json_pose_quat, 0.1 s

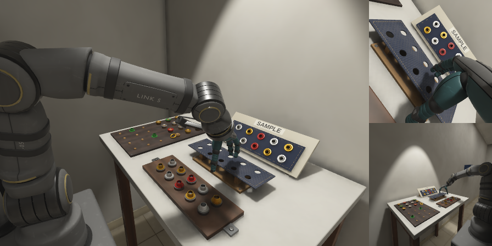R 465 -138 59, 1 0 -100, 98 22 1, 81, tips 13 -11 103, 18 89 104, 3 89 105. Base. Camera 106 -458 359, 54 75 -38, 81 -58 0
{"arm": {"position": [0.465, -0.138, 0.059], "rotation": [0.003, 0.625, 0.781, 0.001], "gripper": 0.081, "thumb": [0.013, -0.011, 0.103], "index": [0.018, 0.089, 0.104], "middle": [0.003, 0.089, 0.105]}, "base": [0.000, 0.000, 0.000]}

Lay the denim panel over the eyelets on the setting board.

{"arm": {"position": [0.501, -0.112, 0.058], "rotation": [0.010, 0.690, 0.723, 0.006], "thumb": [0.013, -0.011, 0.104], "index": [0.018, 0.088, 0.105], "middle": [0.003, 0.088, 0.106]}, "base": [0.000, 0.000, 0.001]}
